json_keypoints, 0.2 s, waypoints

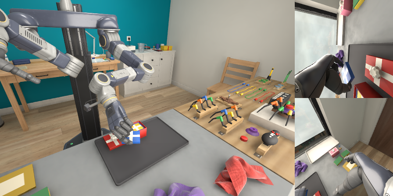R 582 -88 272, 24 62 -75, 72 -63 -29, 96, tips 15 -12 123, 21 106 124, 4 106 125, -13 107 122, -28 104 102. L 618 220 75, 18 63 -76, -97 25 -2, 35, tips 15 -12 124, 15 -80 126, 6 -44 67, -10 -41 59, -22 -40 54. Base. Camera 1029 140 451, -84 29 -45, 31 95 4
{"right": {"points": [553.5, -162.6, 361.5, 539.9, -51.7, 288.9, 623.7, -124.3, 254.9], "thumb": [14.9, -12.0, 123.1], "index": [21.1, 105.6, 124.2], "middle": [3.9, 106.3, 125.3], "ring": [-12.5, 106.7, 121.6], "little": [-28.1, 104.3, 102.2]}, "left": {"points": [596.6, 144.7, 166.0, 590.9, 226.7, 74.3, 644.4, 212.8, 75.3], "thumb": [15.0, -11.8, 124.0], "index": [15.2, -80.5, 125.5], "middle": [6.5, -43.7, 66.6], "ring": [-9.8, -41.4, 59.5], "little": [-21.7, -40.3, 53.6]}, "base": [0.0, 0.0, 0.000]}

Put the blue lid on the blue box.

{"right": {"points": [553.6, -162.7, 361.7, 540.0, -51.8, 289.1, 623.8, -124.4, 255.1]}, "left": {"points": [588.4, 152.2, 169.7, 576.2, 232.2, 78.7, 616.4, 228.6, 79.2], "thumb": [15.0, -17.1, 123.7], "index": [14.8, -74.6, 124.7], "middle": [6.5, -43.7, 67.1], "ring": [-10.0, -40.9, 60.1], "little": [-21.0, -40.5, 54.2]}, "base": [-0.2, 0.0, 0.000]}
